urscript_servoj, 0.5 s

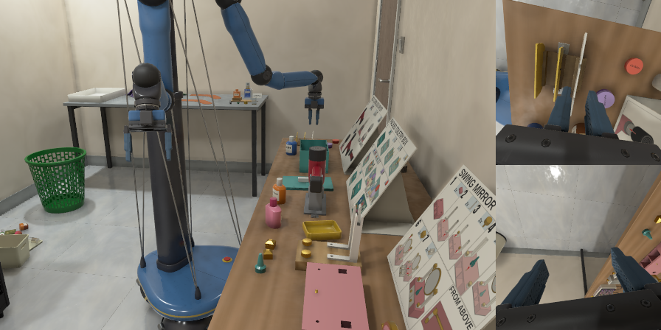R joints 52 -6 123 0 -92 -3, 325 -527 1012, 27 -34 -90, 76 65 -2, 94. L joints 64 20 70 0 -90 -132, 289 646 878, 0 0 -100, 93 38 0, 24. Torso joints 801. Base. Camera 1126 -1280 1336, -51 80 -31, 84 54 -1
servoj([0.9055, -0.1001, 2.1477, 0.0035, -1.5991, -0.0510]) # right
rq_move(0) # right
servoj([1.1167, 0.3541, 1.2210, -0.0032, -1.5743, -2.3010]) # left
rq_move(191) # left
set_torso([0.801])
set_base([0.000, 0.000, 0.0000])

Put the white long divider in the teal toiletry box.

servoj([1.1289, 0.3940, 0.9744, 0.0043, -1.3667, -2.3052]) # left
set_base([0.000, 0.000, -0.0004])
